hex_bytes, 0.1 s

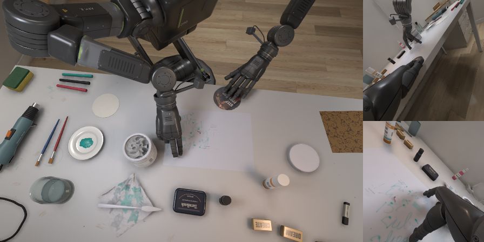R -43 619 215, 1 100 -3, 11 -3 -99, 96, tips 15 -16 121, 24 106 124, 6 109 125, -10 40 66, -21 39 59. L 210 666 448, -17 97 -18, 69 25 68, 30, tips 56 -104 75, 27 -144 97, 4 -153 102, -18 -145 97, -40 -123 85. Camera 1381, -4 91 40, 100 4 0

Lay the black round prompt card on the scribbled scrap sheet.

8008008008008008000678008008008008008008037ED7FA8008008008008008008168467F5800800800B4C800800800800800800800800800800800800800800800
